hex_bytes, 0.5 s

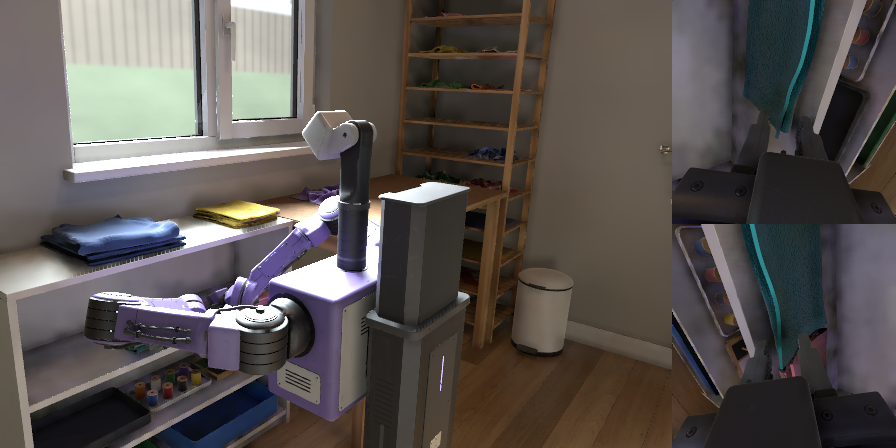R -362 698 1499, -63 61 49, -48 -80 37, 31. L -475 697 1355, -62 60 49, 47 80 -38, 30. Base. Camera 1243, 1 25 97, 100 -3 0

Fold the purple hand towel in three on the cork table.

7F37CD5B5A417FC7F697D7B983A5A35AD7F27E7977800800800
